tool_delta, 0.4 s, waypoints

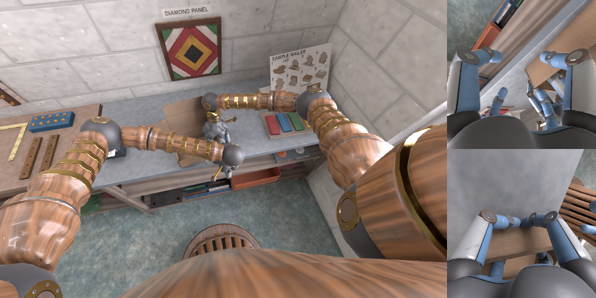R -26 860 530, 11 97 -21, -41 -15 -90, 19, tips 0 -17 171, 14 -1 171, 2 21 172, -17 1 170. L 2 809 420, -11 90 43, -97 -1 -23, 110, tips 0 65 179, 64 0 178, 0 -65 179, -71 -2 180. Base. Camera 1693, 0 86 51, 100 0 0

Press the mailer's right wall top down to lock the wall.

R500499497500500500503t500498500i502499500m500502500r499500500 L503502502499508500500t500500500i500500500m501500500r529502496 B500500500
